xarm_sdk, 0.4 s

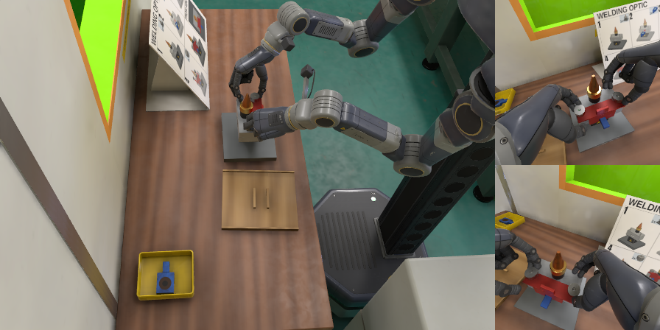R 507 -111 131, 0 43 -90, 100 0 0, 37, tips 2 16 123, 24 69 126, 6 69 125, -10 40 66, -21 39 60. L 475 -8 131, 2 -44 -90, -100 -3 -1, 35, tips 14 -25 124, 22 -78 126, 6 -72 125, -10 -40 66, -22 -39 60. Base. Camera 624 762 1093, -8 -55 -83, -100 7 5
right.set_servo_cartesian([506.7, -111.1, 131.5, -179.8, -25.3, 90.1])
right.set_gripper_position(332)
right.move_thumb(1.6, 16.4, 123.3)
right.move_index(23.7, 69.0, 125.5)
right.move_middle(6.0, 68.8, 125.2)
right.move_ring(-9.8, 40.4, 66.2)
right.move_little(-20.9, 38.7, 59.8)
left.set_servo_cartesian([475.2, -8.4, 131.3, -179.2, -25.9, -88.9])
left.set_gripper_position(313)
left.move_thumb(14.4, -24.6, 124.0)
left.move_index(22.4, -78.1, 126.3)
left.move_middle(5.9, -71.8, 125.4)
left.move_ring(-10.0, -40.4, 65.7)
left.move_little(-21.6, -39.0, 59.6)
base.move(0.0, 0.0, 0.0)

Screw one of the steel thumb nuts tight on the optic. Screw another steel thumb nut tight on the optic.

right.set_servo_cartesian([489.6, -113.0, 130.2, -179.8, -26.2, 98.2])
right.set_gripper_position(267)
right.move_thumb(16.6, 24.4, 124.3)
right.move_index(23.7, 70.0, 125.5)
right.move_middle(6.1, 69.1, 125.3)
right.move_ring(-9.9, 40.4, 65.4)
right.move_little(-20.6, 38.7, 59.8)
left.set_servo_cartesian([488.8, -11.8, 131.0, -179.9, -26.2, -81.9])
left.set_gripper_position(272)
left.move_thumb(15.4, -23.6, 124.0)
left.move_index(24.3, -69.8, 125.3)
left.move_middle(6.5, -69.8, 125.3)
left.move_ring(-10.1, -40.4, 65.5)
left.move_little(-21.6, -39.7, 58.8)
base.move(0.1, 0.0, 0.0)
